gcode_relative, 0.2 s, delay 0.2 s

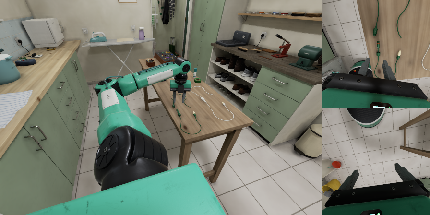R 608 40 249, 0 0 -100, 0 100 0, 110. L 382 700 113, -1 -1 -100, 95 -32 0, 40. Camera 80 86 567, 24 76 -60, 95 -30 0

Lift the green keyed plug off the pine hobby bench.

T2 G91 G1 X1.1 Y6.3 Z-21.0 A-0.1 B0.3 C1.9 S39.7
